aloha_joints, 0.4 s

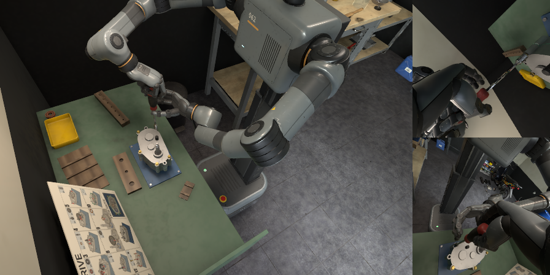R joints 59 52 -58 82 -67 97 78, 471 -113 1153, 0 -1 -100, -80 61 0, 23, tips 16 26 124, 25 67 125, 6 66 124, -13 41 60. L joints 75 36 -119 103 -65 -52 51, 468 -111 1084, 94 -35 -1, 35 93 14, 52, tips 17 -12 123, 27 -81 125, 6 -81 124, -16 -81 121. Torso joints 844. Base. Camera 682 495 1807, -36 -45 -82, -86 50 10
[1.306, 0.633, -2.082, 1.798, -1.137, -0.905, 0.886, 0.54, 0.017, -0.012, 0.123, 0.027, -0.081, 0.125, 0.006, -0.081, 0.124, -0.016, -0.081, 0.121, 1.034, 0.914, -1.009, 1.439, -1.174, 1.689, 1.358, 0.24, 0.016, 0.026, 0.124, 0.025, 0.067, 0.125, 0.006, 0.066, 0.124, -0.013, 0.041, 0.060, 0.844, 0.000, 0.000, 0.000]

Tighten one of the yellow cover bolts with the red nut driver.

[1.305, 0.633, -2.083, 1.796, -1.140, -0.906, 0.889, 0.55, 0.017, -0.012, 0.123, 0.026, -0.081, 0.124, 0.006, -0.081, 0.124, -0.016, -0.081, 0.121, 0.816, 1.179, -0.873, 1.776, -1.244, 1.142, 2.141, 0.08, 0.018, 0.043, 0.120, 0.024, 0.059, 0.123, 0.006, 0.059, 0.121, -0.013, 0.041, 0.058, 0.845, 0.000, 0.000, 0.000]
